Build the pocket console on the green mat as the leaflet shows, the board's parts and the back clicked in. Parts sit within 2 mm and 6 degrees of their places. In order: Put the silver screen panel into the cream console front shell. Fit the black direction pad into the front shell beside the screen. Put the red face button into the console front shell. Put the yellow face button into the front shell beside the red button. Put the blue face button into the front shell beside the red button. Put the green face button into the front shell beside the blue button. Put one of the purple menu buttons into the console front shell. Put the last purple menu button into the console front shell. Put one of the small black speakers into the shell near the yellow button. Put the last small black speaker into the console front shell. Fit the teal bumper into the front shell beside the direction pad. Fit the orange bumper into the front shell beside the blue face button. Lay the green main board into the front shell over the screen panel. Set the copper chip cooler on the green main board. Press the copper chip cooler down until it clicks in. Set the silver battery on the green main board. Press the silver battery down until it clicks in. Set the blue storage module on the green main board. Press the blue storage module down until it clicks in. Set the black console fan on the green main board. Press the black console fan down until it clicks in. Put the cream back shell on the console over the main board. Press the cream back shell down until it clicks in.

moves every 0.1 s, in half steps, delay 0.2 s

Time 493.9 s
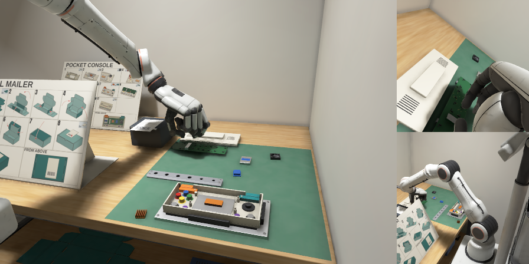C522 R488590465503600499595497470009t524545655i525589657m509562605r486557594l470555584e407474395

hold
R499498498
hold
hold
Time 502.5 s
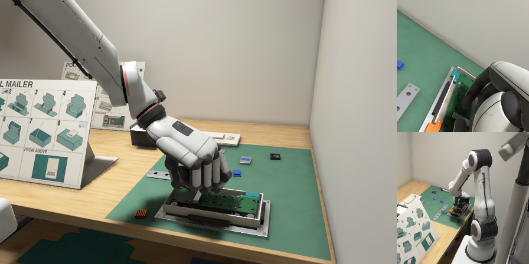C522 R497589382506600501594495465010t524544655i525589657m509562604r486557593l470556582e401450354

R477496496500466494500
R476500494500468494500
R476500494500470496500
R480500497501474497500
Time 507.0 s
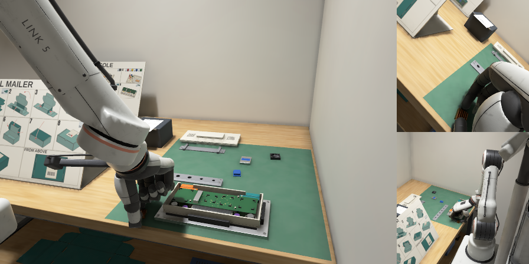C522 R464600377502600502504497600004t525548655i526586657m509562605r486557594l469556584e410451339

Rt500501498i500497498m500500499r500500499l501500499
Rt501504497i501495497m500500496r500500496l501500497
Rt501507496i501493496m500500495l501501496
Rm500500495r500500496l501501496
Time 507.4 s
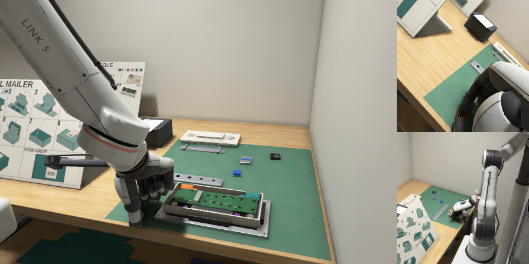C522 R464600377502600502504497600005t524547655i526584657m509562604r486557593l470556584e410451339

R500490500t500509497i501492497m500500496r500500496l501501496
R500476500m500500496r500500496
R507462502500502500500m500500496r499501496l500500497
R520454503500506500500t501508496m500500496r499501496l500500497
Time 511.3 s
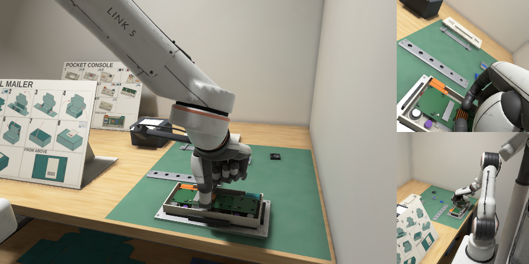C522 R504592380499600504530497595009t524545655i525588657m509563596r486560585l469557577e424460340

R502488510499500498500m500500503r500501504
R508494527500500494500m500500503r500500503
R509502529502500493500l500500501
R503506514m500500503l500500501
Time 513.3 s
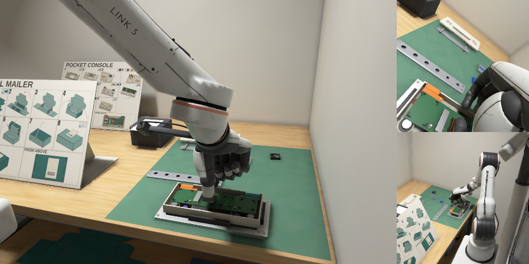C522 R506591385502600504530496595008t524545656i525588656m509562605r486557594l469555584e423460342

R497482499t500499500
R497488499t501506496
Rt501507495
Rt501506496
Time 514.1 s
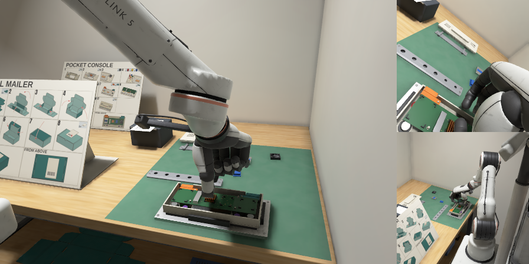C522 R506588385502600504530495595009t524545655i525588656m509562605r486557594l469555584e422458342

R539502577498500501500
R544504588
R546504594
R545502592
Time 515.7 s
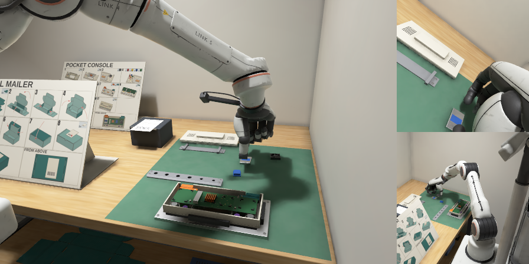C522 R533593438501600503529497596026t523534655i524599656m509562605r486557594l469555584e442485367

R499496496
hold
hold
hold
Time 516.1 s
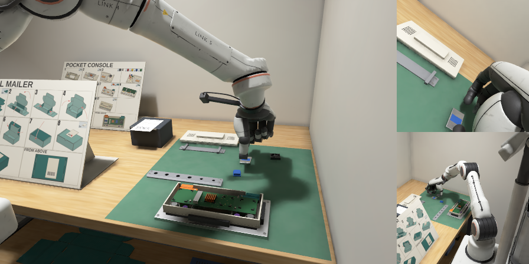C522 R533592438501600503529497596026t523534655i524599656m509562605r486557594l469555584e441485367

R499516498
R499534498
R497532499
R497520499
hold
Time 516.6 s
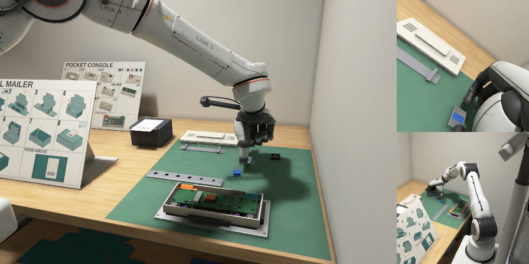C522 R533597438501600502529497596026t523534655i524599656m509562605r486557594l469555584e443488367

hold
R497498499
hold
hold
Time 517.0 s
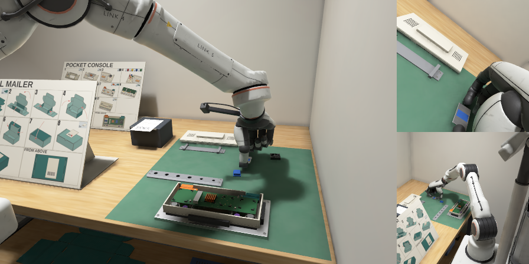C522 R533599438501600503529497596026t523534655i524599656m509562605r486557594l469555584e443488367

hold
Rt501509500i500495500
hold
Rt501507500i501495500
Rt500499499i501498499
Rt500502498i501495498m500499498r500500498l501500498
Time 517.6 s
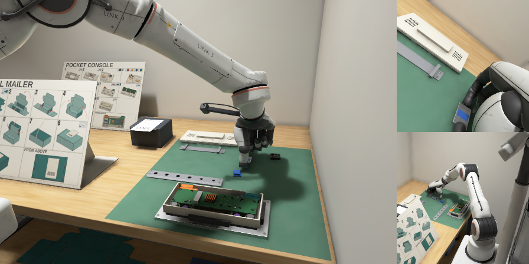C522 R533599438501600503529497596020t524539655i524597657m509562605r486557594l469555584e443488367

Rt500505497i501492497m500499495r500500496l501501496
R499488498t500507497r500500496
R499474498t500508497i501492497m500500495r500500496l501501496
R492458490m500500496r500500496l501501497
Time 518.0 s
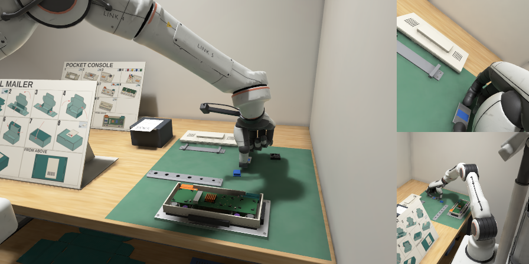C522 R533599438501600503529497596020t524537655i524596657m509562601r486557591l470556581e443488367

R478450477m500500496r500500496l501501497
R461456457m500500496r500501496l500501497
R444472436m500500496r499501496l500501497
R432486421m500500496r499501496l500501497
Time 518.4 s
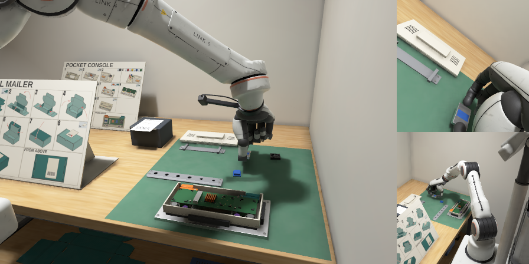C522 R531592436502600503529497596020t524538655i524596657m509562597r486557587l470557578e440482365

R429494418m500501496r499501496l500501497
R431496420
R430496420m500502498r500502498l500501498
R430496422
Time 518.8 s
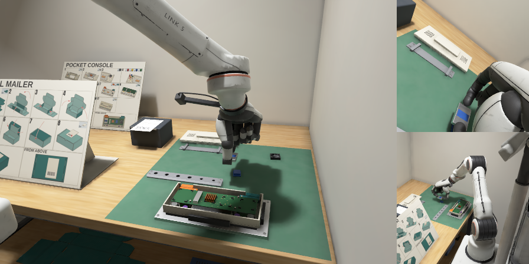C522 R518588420503600503530496595020t524538655i524596657m509562591r486559582l469559574e431468357

R429498418
R430498420
R430496420
R435500429
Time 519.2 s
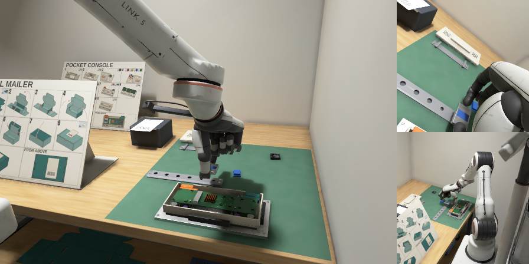C522 R501588400503600503530496595021t524538655i524596657m509564589r486560580l469560572e418456347

R444510440
R462516459
R484516481
R496512495
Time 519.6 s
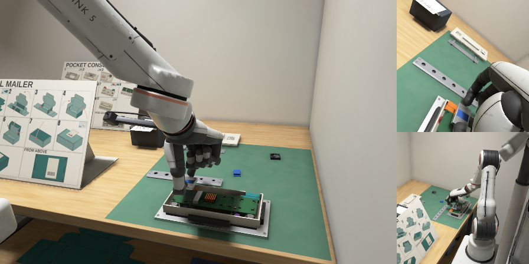C522 R490588387503600503530496595021t524538655i524596657m509564589r486560580l469560572e412452342

hold
hold
hold
R498500501
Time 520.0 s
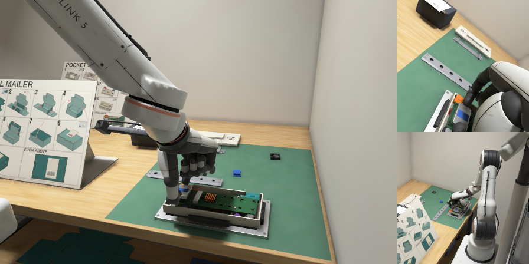C522 R487591385502600503530497595021t524538655i524596657m509564589r486560580l469560572e412452342

R498500501500502500500
hold
R500500500499502503500
R500502500
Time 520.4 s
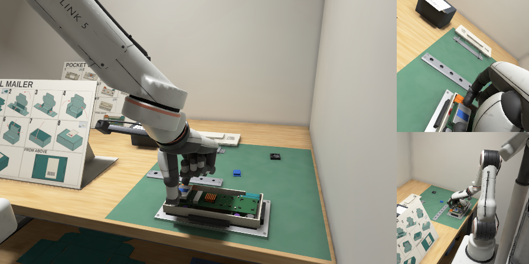C522 R487591385501600503530497595021t524538655i524596657m509564589r486560580l469560572e412452342

R498504501500500500500
hold
R498502501
hold
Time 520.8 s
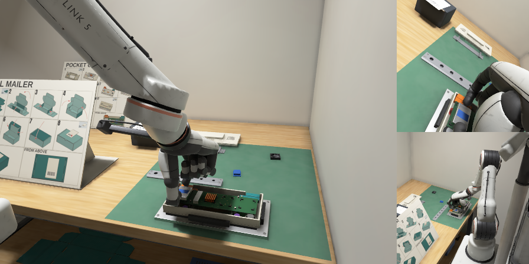C522 R487592385500600502531498595021t524538655i524596657m509564589r486560580l469560572e413453342

hold
hold
hold
hold
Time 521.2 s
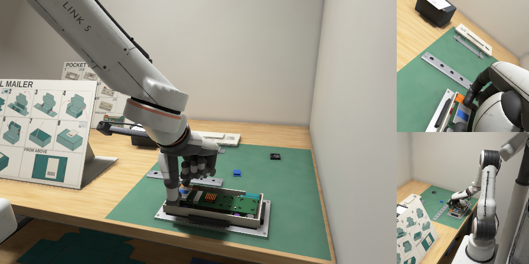C522 R487592385500600502531498595021t524538655i524596657m509564589r486560580l469560572e413453342

R498500501
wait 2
Rt501506499i501494498r500501499
Rt500502499i500498499r500501500
R498498501t500499500i500501500r500499500
Rt500498500i500502500r500499500
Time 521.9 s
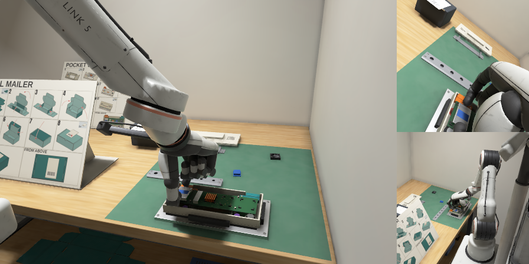C522 R487592385501600502531498595021t524537655i524596657m509564589r486561579l469560572e413453342

Rt500498500
Ri500502500m500499505r500499502l500499502
Rm500498510r500498509l501497508
R498492501t500499500m500497511l501498505
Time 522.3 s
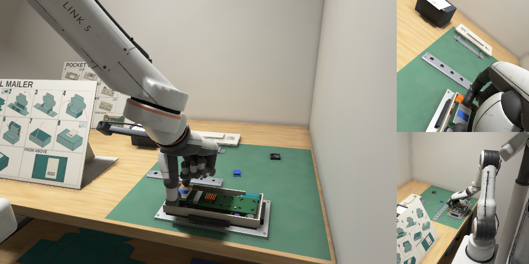C522 R487592385500600502531498595024t524536655i524598657m509564591r486559580l469559572e413453342

R499486503m500500508r500499505l501497505
R506486515502500499500m500500506r500500503l501498504
R512492530503500497500r500500503l501498504
R514500535
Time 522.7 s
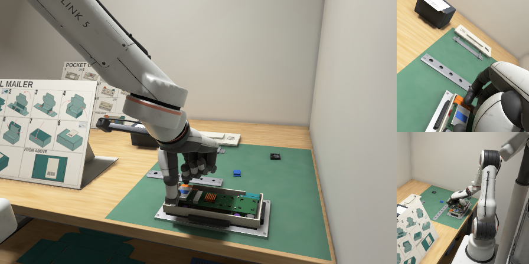C522 R488590386501600503531497595024t524535655i524599657m509562603r486557589l470555580e412452342

R511506528502500499500r499500503l500500502
R506506515
R499506503m499500501r500500502l500501502
R497508497
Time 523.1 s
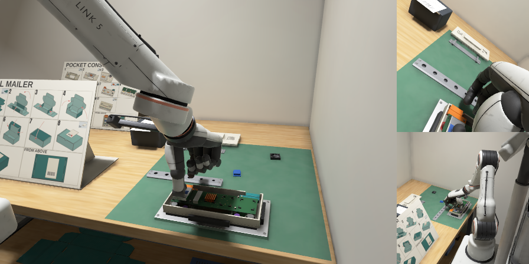C522 R491591392501600504531496595024t524535655i524599657m509561605r486557592l470555583e414454344

R496510495
R498514494
R497520497
R497524497t499498502
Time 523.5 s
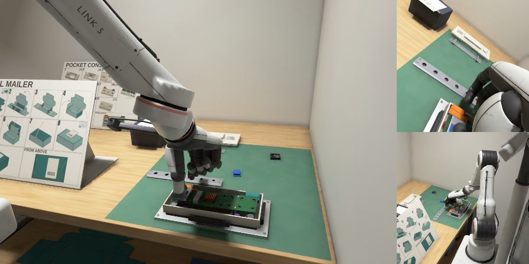C522 R490592392502600504531496595023t524536653i524599657m508561606r486557594l470555584e415454344

R497528497502500499500
R497528499t499496505
R496524501
R497514503t499494507
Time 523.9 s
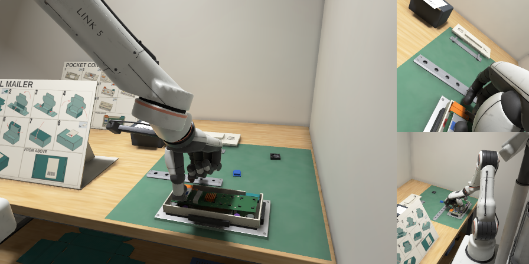C522 R490593391502600503531497595021t524538650i524599657m508561606r486557594l470556584e416454345

R499506503t499493507
R499500503t499493508
R499498503t498493506
R498496501
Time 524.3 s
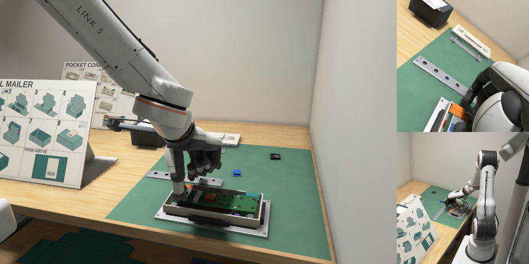C522 R490592392502600503531497595022t524537653i524599657m508561606r486557594l470556584e415454345

R500494500
R499486498t499495502
R499478498
R497482499t501501498
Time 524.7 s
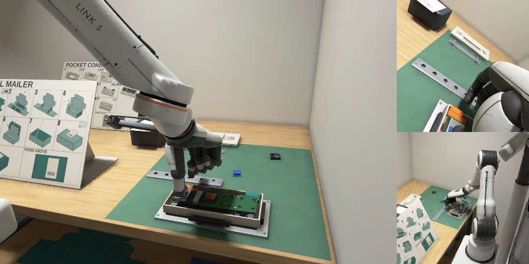C522 R491590392502600504531496595028t522531658i524599657m508561606r486557594l470556584e414454344

Rt501504497
Rt501504497
hold
R503500503
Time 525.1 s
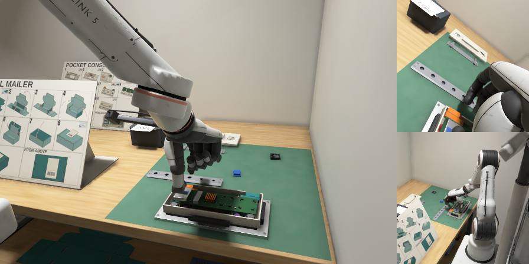C522 R490588392502600504531495595026t523533656i524599657m508561606r486557594l470556584e412453344

R517500515500498500500t500501499
R533502530500494500500
R552504544498492501500
R564504554497490499500
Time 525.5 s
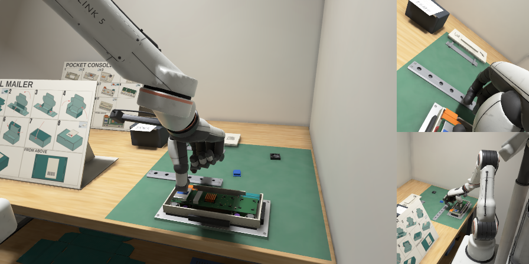C522 R493588394502600505530495595024t523534655i524599657m508561606r486557594l470556584e414454344

R571504560499488498500
R572504562499488498500
R572504562502490499500
R569506561501490497500
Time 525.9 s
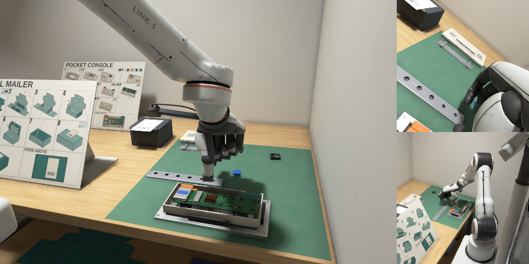C522 R508589406501600503522497598024t523535655i524599657m508561606r486557594l470556584e425461350

R561512551501492497500
R543514537501494497500
R523508519
hold
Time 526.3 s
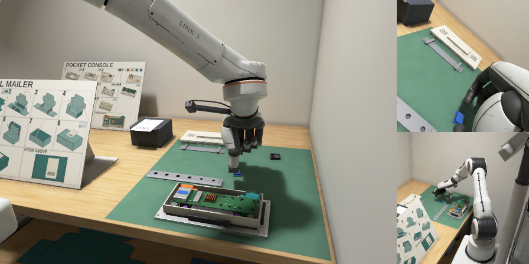C522 R523592419500600502514498599024t523535655i524599657m508561606r486557594l470556584e438477358

hold
hold
hold
hold
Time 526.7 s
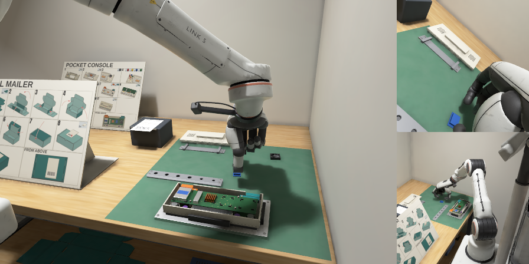C522 R524593420501600502514497599024t523535655i524599657m508561606r486557594l470556584e439477358

R500518500t500501500i500499500
R499534498500498500500t501506499i501494498m501500498r500500498l500500499
R499534498t501502500i500498500m501500500r500499500l501500500
R500518500t500505499i500495499m500500499r500500499l501500499
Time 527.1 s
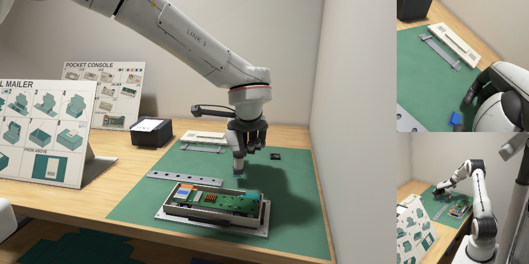C522 R524596420501600502513497599023t523535654i524598657m508561605r486557593l470556584e439478358

R497508499t501511497i502490497m500500496r500501497l500501497
Rt499500500i500498500m500501500r500500501l500500501
Rt500496502i499504502m500500502
Rm500500503
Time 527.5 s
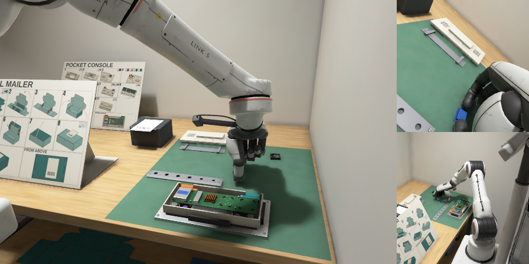C522 R524600420501600503513497599009t524545652i525589654m509561602r486558591l470556582e442481359

Rt500501501i500498501
Rt500507500i500495500
Rt501508500i501494500
Rt501504500i501494500
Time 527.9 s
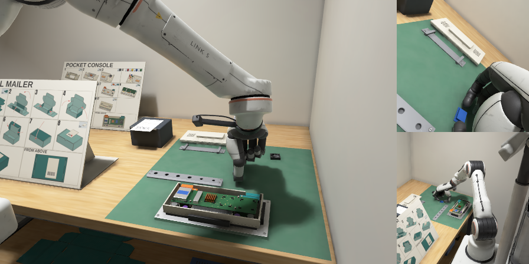C522 R524600420501600503513497599015t524540655i524593657m509561605r486557594l470555585e441481359

Rt500501500i501494500
Ri501494500
Rt500502500i501494500
Rt500503500i500494500
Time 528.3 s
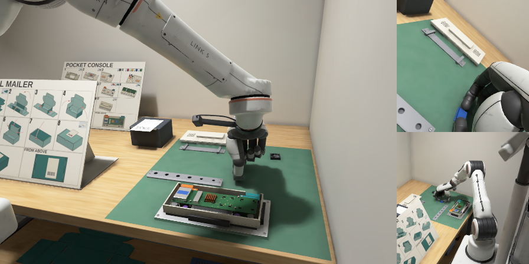C522 R524600420501600503513497599006t524546655i526584657m509561605r486557594l470555585e441481359

Rt500501499i500498499
Rt500504497i500496497m500500498r500500498l500500498
Rt501507496i501493495m500499495r500500496l501500496
Rr500500496
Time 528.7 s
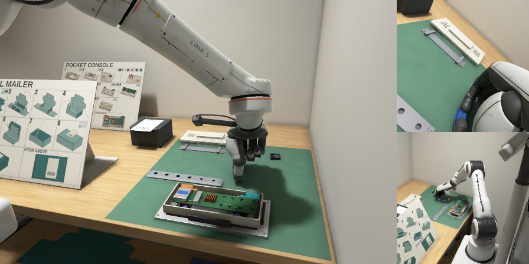C522 R524600420501600503513497599005t524546655i526583658m509561605r486557594l470555585e441481359

R498496501t501509496i502492496m500500495r500500496l501501496
R498482501m500500495r500500496l501501496
R497466497r500500496
R494454481500504500500m500500496r500501496l500501497
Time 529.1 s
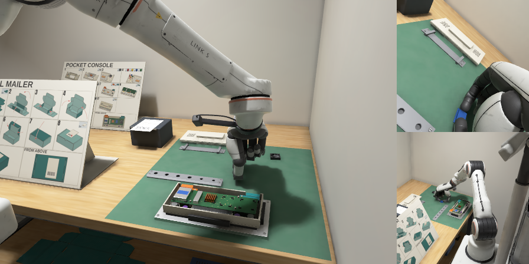C522 R524599420501600502513497599005t524546655i526583657m509561599r486557589l470556580e441481359

R489452461500508500500m500500496r499501496l500501497
R481464436500508500500
R475478415501508502500m500501497r499501497l500501497
R473490405501508502500
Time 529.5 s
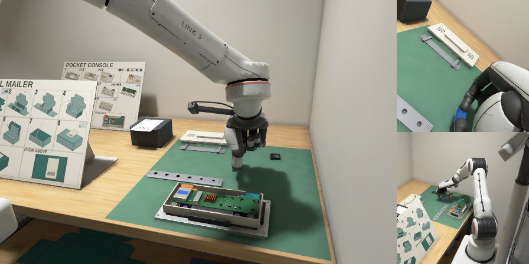C522 R522589412502600502517497598005t524546655i526583657m509561593r486557583l470558575e436472354

R472494403498510501500m500502498r500502498l500501498
R471494404498510501500
R471496406499508503500m500502498r500502498l500501499
R476504419499508503500
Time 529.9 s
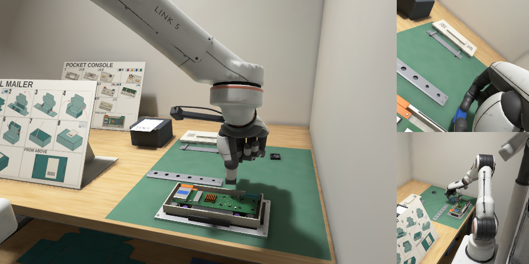C522 R517588393502600503524497597006t524546655i526583657m509563590r486559581l469559573e431466347

R482512438498506501500
R489516466
R496514489
R498508501
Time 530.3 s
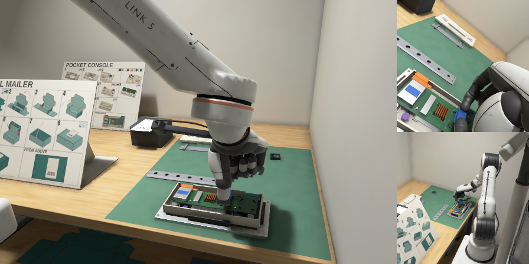C522 R513589378502600503529496596007t524546655i526583657m509564589r486560579l469560572e427462340

R496502501498500501500
hold
hold
R501498502501504504500
